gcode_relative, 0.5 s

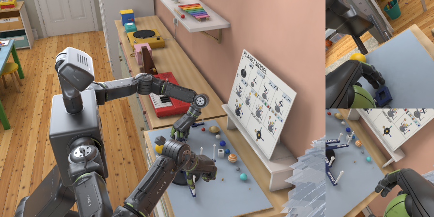R 392 -319 1016, 1 0 -100, 90 43 1, 43, tips 15 18 124, 23 76 126, 6 75 125, -10 40 66, -21 39 59. L 468 182 805, 0 1 -100, 99 17 0, 40, tips 15 -19 124, 24 -74 126, 6 -74 125, -10 -40 66, -21 -39 60. Base. Camera 139 -1040 1802, 17 82 -54, 97 -23 -5

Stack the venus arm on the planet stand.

T2 G91 G1 X-0.1 Y-0.7 Z-2.5 A0.1 B-0.9 C0.5 S33.6
T2 M100 (thumb) 0.0 -5.6 0.0
T2 M100 (index) 0.1 5.6 -0.1
T2 M100 (middle) 0.0 5.2 -0.1
